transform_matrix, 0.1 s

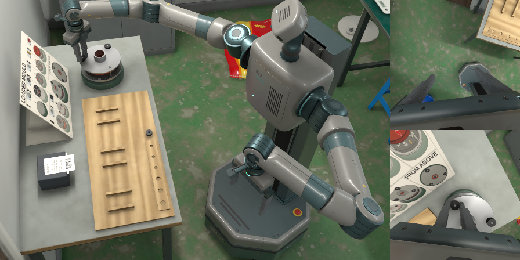R 528 -765 127, 0 0 -100, -93 -37 0, 28. L 470 282 294, 0 0 -100, 0 -100 0, 128. Base. Camera 1098 758 1608, -39 -47 -79, -80 60 3
right matrix: 0.371 -0.929 0.001 0.528 -0.929 -0.371 0.002 -0.765 -0.001 -0.002 -1.000 0.127; gripper: 0.028
left matrix: 1.000 0.000 -0.001 0.470 0.000 -1.000 0.002 0.282 -0.001 -0.002 -1.000 0.294; gripper: 0.128
base: 0.000 0.000 0.000

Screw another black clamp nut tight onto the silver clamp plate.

right matrix: -0.272 -0.962 0.001 0.528 -0.962 0.272 0.002 -0.764 -0.002 0.000 -1.000 0.127; gripper: 0.000
